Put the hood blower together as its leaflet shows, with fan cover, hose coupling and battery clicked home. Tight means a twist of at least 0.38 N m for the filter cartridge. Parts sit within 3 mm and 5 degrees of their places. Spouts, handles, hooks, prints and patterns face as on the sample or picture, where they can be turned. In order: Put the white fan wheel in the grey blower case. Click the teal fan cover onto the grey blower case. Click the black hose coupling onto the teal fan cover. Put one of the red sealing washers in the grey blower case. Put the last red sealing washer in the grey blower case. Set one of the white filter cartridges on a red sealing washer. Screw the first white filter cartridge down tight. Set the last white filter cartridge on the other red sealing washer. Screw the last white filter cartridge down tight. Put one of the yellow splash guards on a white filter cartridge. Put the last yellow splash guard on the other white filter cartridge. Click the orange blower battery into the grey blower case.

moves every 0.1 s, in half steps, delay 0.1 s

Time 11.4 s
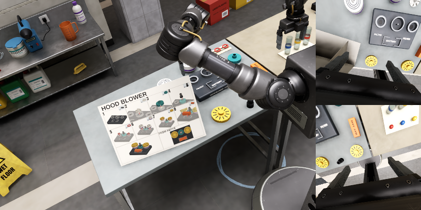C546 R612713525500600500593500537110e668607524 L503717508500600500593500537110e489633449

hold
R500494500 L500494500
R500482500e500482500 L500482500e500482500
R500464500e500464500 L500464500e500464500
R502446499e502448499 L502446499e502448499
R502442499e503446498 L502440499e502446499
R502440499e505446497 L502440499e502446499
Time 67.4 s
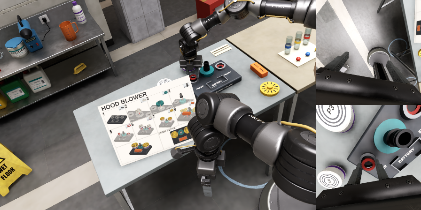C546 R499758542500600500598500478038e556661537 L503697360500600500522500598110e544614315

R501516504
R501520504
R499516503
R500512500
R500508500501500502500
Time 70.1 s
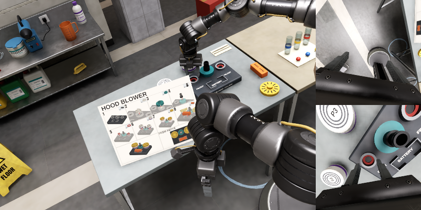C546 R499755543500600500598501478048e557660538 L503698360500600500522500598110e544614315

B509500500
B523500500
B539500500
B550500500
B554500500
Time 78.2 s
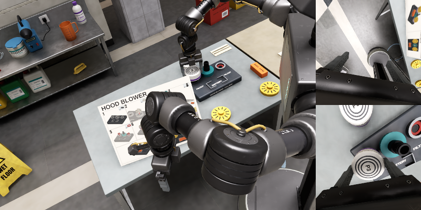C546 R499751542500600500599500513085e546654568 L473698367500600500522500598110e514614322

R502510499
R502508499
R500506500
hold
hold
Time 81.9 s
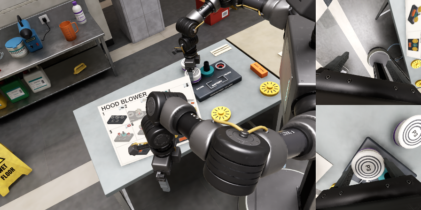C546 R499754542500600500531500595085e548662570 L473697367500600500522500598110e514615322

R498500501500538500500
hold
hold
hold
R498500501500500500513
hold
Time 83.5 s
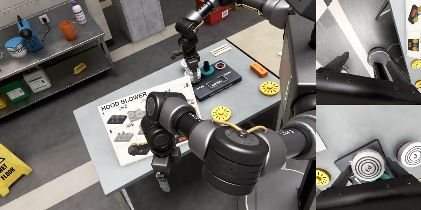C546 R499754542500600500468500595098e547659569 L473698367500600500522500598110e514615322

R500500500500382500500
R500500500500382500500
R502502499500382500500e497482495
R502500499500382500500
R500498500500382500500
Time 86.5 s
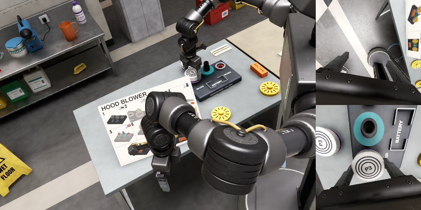C546 R499754542500600500559500419084e545654567 L473698367500600500522500598110e514614322

R500500500500618500500
R500500500500618500500e502514503
R500500500500618500500
R500500500500620500500
R500500500500620500500
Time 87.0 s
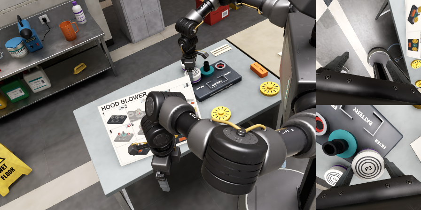C546 R499754542500600500469500405084e546658569 L473697367500600500522500598110e514614322

R500500500500620500500
R500500500500618500500e503512501
R500500500500620500500e500494500
R500500500500618500500
R500500500502620499500
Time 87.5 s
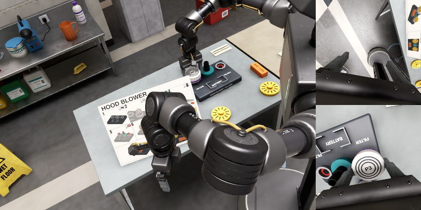C546 R499754542500600500404500471084e547661570 L473698367500600500522500598110e514615322

R500500500502618499500e498500501
R500500500502618499500e497492499
R500500500502618499500
R500500500502618499500e498496501
R500500500502620499500e497496499
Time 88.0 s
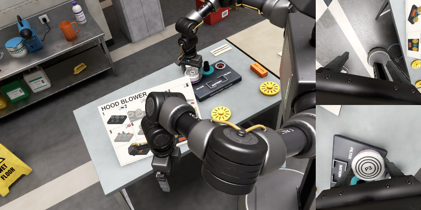C546 R499754542500600500420500561084e547661570 L473698367500600500522500598110e514614322

R502500499502620499500
R502500499502620499500e498504497
R502500499502618499500e497496499
R502500499502620499500
R502500499501620497500e498508497
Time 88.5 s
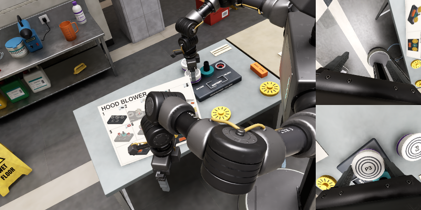C546 R499754542499600500504500600084e547661570 L473697367500600500522500598110e513614322

R502500499499596498500
R502500499499554498500
hold
R502500499499504498500
hold
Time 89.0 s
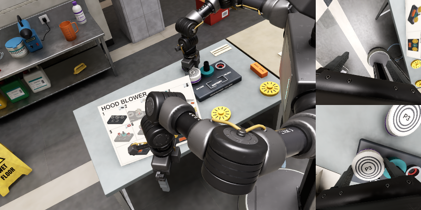C546 R499754542499600500554500584084e548663570 L473697367500600500522500598110e514614322

hold
R502500499499500498514
hold
hold
hold
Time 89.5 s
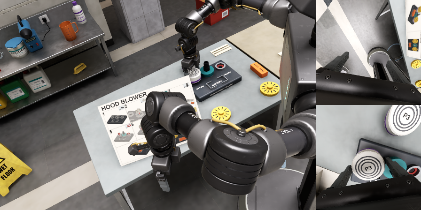C546 R499754542500600500554500584098e548663570 L473698367500600500522500598110e514614322

R500500500500492500500
R500500500500458500500
R500500500500418500500e496482498
R500500500500390500500
R500498500500382500500
R500500500500382500500
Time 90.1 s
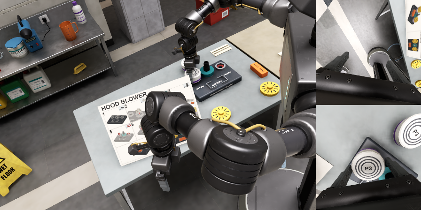C546 R499755542500600500515500599098e547661570 L473697367500600500522500598110e514614322

R500500500500382500500e498480497
R500500500500382500500
R500498500500380500500
R500496500500380500500
R502500499500380500500e497478495
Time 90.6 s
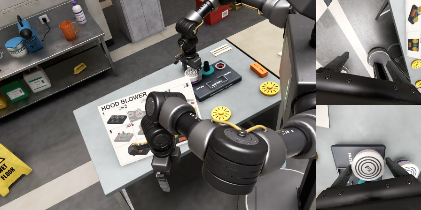C546 R499754542500600500428500570098e546657568 L473698367500600500522500598110e514615322

R500500500500382500500
R500500500500382500500
R500500500500380500500e500496500
R500500500500382500500
R500500500500380500500e502504503
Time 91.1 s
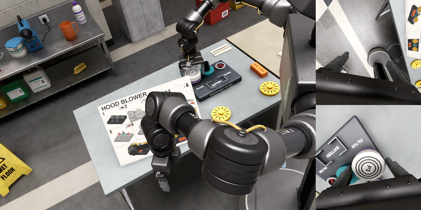C546 R499754542500600500402500482098e545653567 L473698367500600500522500598110e514615322

R500500500500382500500
R500500500500380500500
R500500500500380500500e500500500
R500498500500380500500
R501500502500382500500
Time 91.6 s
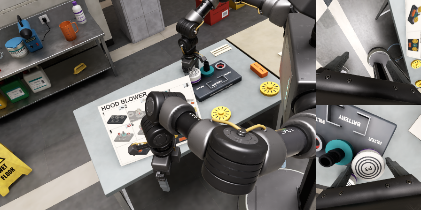C546 R499755542500600500458500409098e545653567 L473698367500600500522500598110e514614322

R500500500500382500500e501504502
R500500500499382498500
R500500500499382498500
R500498500500388500500e500502500
R500500500500424500500
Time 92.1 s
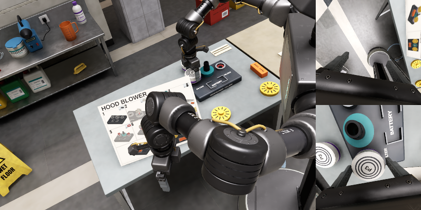C546 R499755542500600500542500409098e545653567 L473698367500600500522500598110e514614322

R503500501500464500500
hold
R500500500500500500460
R500500500500500500460
R499500498500500500460
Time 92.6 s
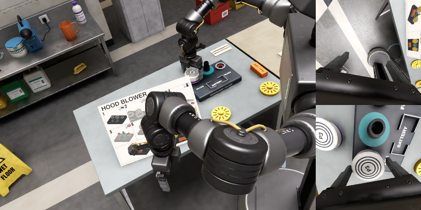C546 R499754542500600500576500435098e545654567 L473697367500600500522500598110e514614322

R500500500500500500460
R500500500500500500490
R500500500500500500490
R500500500500508500490
R500500500500542500500
R500500500500584500500
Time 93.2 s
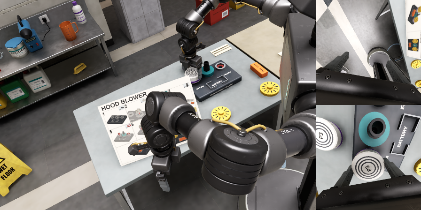C546 R499755542500600500576500435085e545654567 L473698367500600500522500598110e514614322

R500500500500612500500
R500500500500620500500
R500500500500618500500
R500500500500618500500
R500500500500620500500
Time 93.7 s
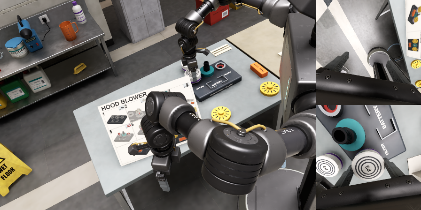C546 R499755542500600500506500400085e546658569 L473698367500600500522500598110e514614322

R500500500500620500500e503510505
R500500500500620500500
R500500500500620500500e501500502
R500500500500618500500e501498502
R500500500502618499500
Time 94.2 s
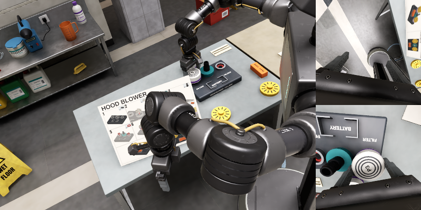C546 R499755542500600500422500437085e547661570 L473698367500600500522500598110e513614322

R500500500502618499500e499506498
R500500500502620499500e498498501
R500500500502620499500
R500500500502620499500
R500500500502618499500e498498497 Le501500502
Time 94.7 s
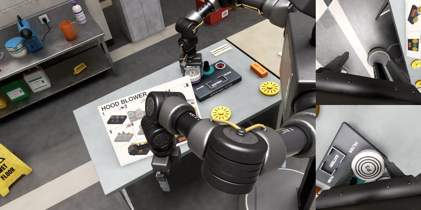C546 R499755542500600500404500527085e547661570 L473697367500600500522500598110e514614322

R502500499502618499500
R502500499502618499500e497496499
R502500499502620499500e498498501
R502500499502618499500e496492498
R502500499501618497500
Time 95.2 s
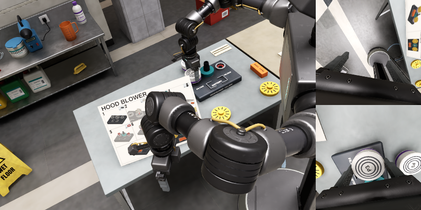C546 R499755542499600500467500594085e547662570 L473698367500600500522500598110e514614322

R502500499499620498500
R502500499499612498500e501512502 Le500500500
R502500499499576498500
R502500499499536498500
hold
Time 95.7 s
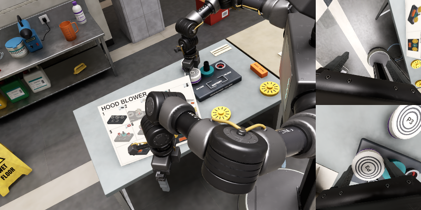C546 R499755542499600500551500586085e548663570 L473697367500600500522500598110e514614322

hold
hold
R502500499499500498513
hold
hold
hold
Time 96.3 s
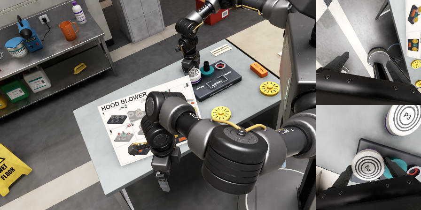C546 R499755542500600500554500584098e548664570 L473698367500600500522500598110e514614322

R500500500500478500500
R500500500500436500500
R500498500500400500500
R500498500500384500500
R500500500500382500500e494478494
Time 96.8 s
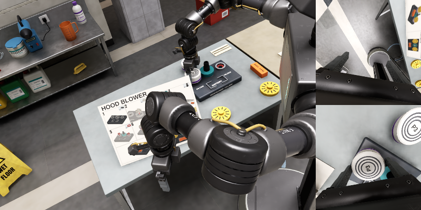C546 R499755542500600500524500597098e547663570 L473698367500600500522500598110e514614322

R500500500500380500500
R500500500500382500500
R500500500500382500500
R500500500500380500500
R500498500500380500500e497478495
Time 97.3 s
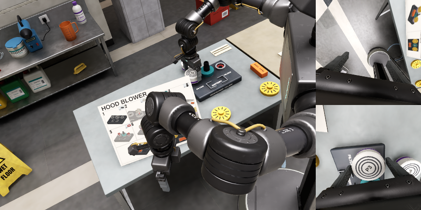C546 R499755542500600500435500576098e546659569 L473698367500600500522500598110e514614322

R500500500500382500500
R500498500500382500500
R500498500500382500500e496478493
R500500500500382500500e498490497
R500500500500380500500
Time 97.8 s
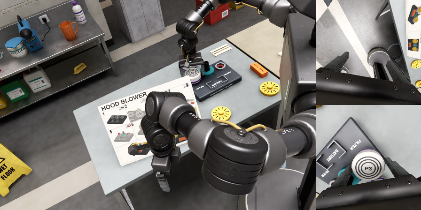C546 R499755542500600500400500491098e545655567 L473698367500600500522500598110e514614322

R500500500500382500500
R500498500500382500500e501502502
R500500500500380500500
R501500502500382500500
R500500500500382500500e501502502
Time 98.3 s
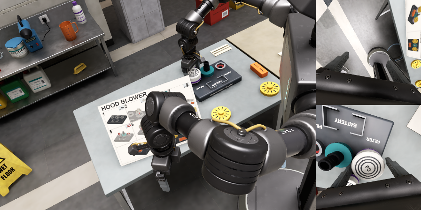C546 R499755542500600500442500419098e545654567 L473697367500600500522500598110e514614322

R500500500500382500500
R502500499500382500500
R500500500500382500500e500502500
R500500500500382500500
R501500502500404500500
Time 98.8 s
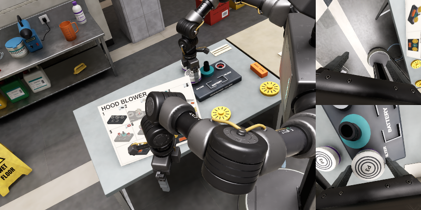C546 R499755542500600500541500409098e545653567 L473698367500600500522500598110e514614322

R500500500500444500500
hold
R500500500
R500498500500502500460
R501498502500500500460
R501500502500500500460
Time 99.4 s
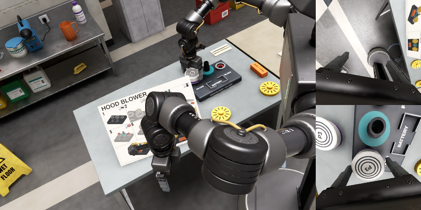C546 R499755542500600500576500435098e545653567 L473698367500600500522500598110e514614322

R501500502500500500460
R500500500500500500460
R500500500500500500490
R500500500500524500490
R500500500500568500490
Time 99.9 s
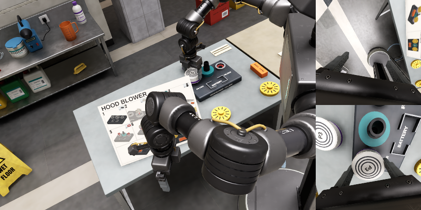C546 R499755542500600500576500435084e545653567 L473698367500600500522500598110e514614322

R500500500500606500500
R500502500500622500500
R500502500500624500500e503516505
R500502500500626500500
R500502500500626500500
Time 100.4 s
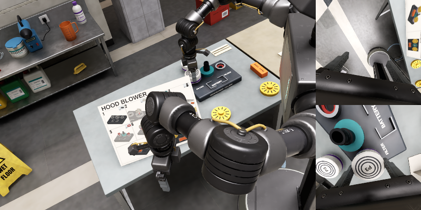C546 R499755542500600500512500401084e546657568 L473697367500600500522500598110e514614322

R500502500500624500500
R500502500500626500500
R500502500500626500500e504514507
R502504499500626500500
R502504499500624500500e502508503
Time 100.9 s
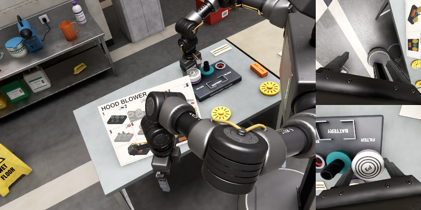C546 R499755542500600500422500437084e547661569 L473697367500600500522500598110e514614322

R502504499500624500500e500502500 Le501500502
R502506499500626500500
R502506499500624500500e500504500 Le501502502
R502506499500624500500e500500500
R502508499502626499500
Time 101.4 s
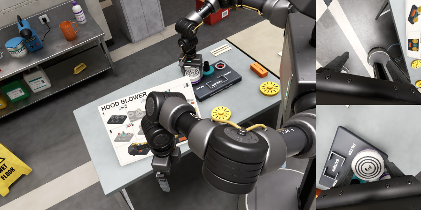C546 R499755542500600500408500540084e547663570 L473697367500600500522500598110e514614322

R502508499502626499500e498510501
R502508499502626499500e497504499
R502510499502626499500e497504499
R502510499502614499500e497506499
R502510499502592499500
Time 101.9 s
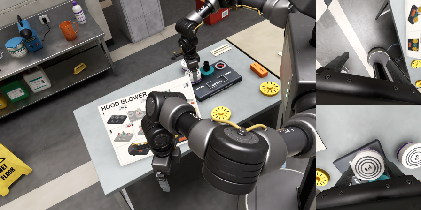C546 R499755542500600500486500599084e547662570 L473698367500600500522500598110e514614322

R502512499502568499500
R502512499502550499500
R502512499502536499500
R502514499502528499500
R502514499502520499500
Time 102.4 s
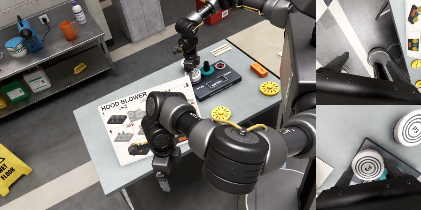C546 R499755542500600500530500595084e548664570 L473697367500600500522500598110e514614322

hold
hold
hold
R502506499502502499500e496496498
R502500499502500499514e495484496
hold
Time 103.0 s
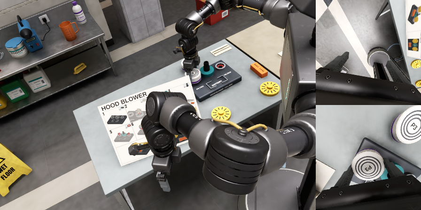C546 R499755542499600500536500593084e548665570 L473697367500600500522500598110e514614322

hold
hold
R500498500
hold
hold
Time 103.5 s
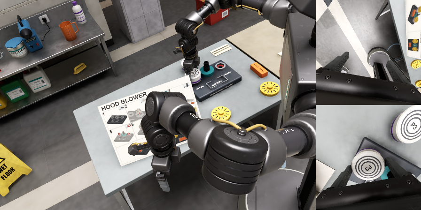C546 R499755542500600500536500593098e547663570 L473697367500600500522500598110e514614322

hold
R500480500
R501458502500496500500e507464503
R498438516498486501500e513444506
R497434535500474500512
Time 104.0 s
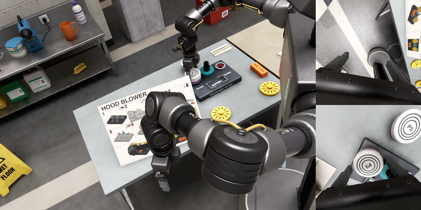C546 R499751542500600500535500594098e547660570 L473698367500600500522500598110e514614322

R493450562500466500500
R492476582499460498500
R491496595499458498500
R490506598500456500500
R490514598501456502500e506502506
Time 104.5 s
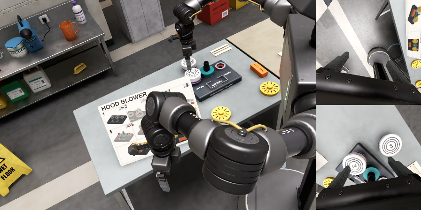C546 R497743559500600499506501600110e552653572 L473698367500600500522500598110e514614322

R492520592501456502500e497502499
R492530582502458499500
R493540569502462499500
R496542544500470500500
R497536524501480502500
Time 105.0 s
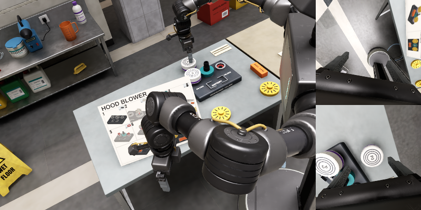C546 R495749578501600500474501597110e551655572 L473698367500600500522500598110e514614322

R500522507501490502500e502522503
R500508500e501516502
R502502499e502510503
Re500504500 Le497500499
hold
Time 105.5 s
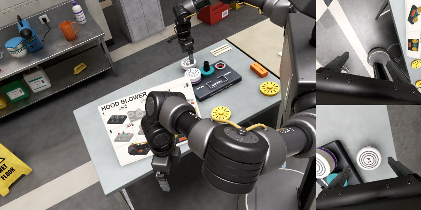C546 R495753579500600500467500595110e551659572 L473697367500600500522500598110e514614322

hold
hold
hold
R501514502
R499530503
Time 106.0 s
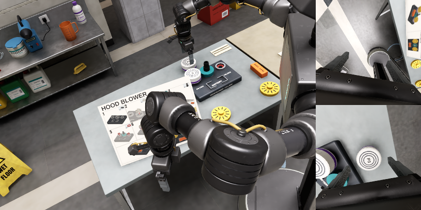C546 R495753579500600500468500595110e551659572 L473697367500600500522500598110e514615322

R499548503
R500554500
R500548500
R500536500
R500520500
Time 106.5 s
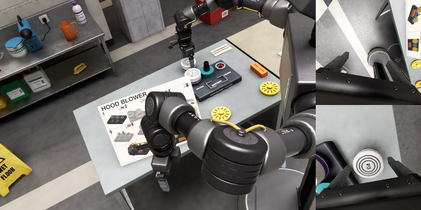C546 R495763580500600500468500595110e549665571 L473698367500600500522500598110e514615322

hold
hold
R500498500500500500460
R500498500500500500460
R500500500500500500460
